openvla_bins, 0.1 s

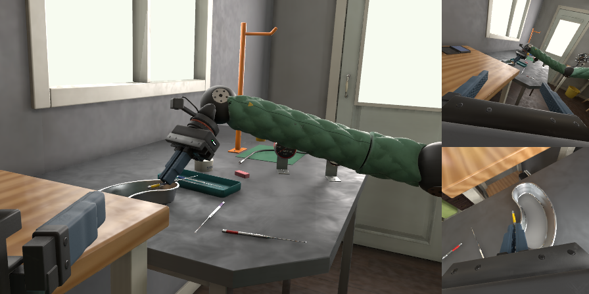R -111 63 841, -52 77 -38, -73 -17 67, 4. L -141 41 252, 2 -13 99, 100 -1 -2, 110. Camera 305, 4 -98 -21

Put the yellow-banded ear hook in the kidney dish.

110 128 128 128 134 129 0 128 128 128 128 128 128 255
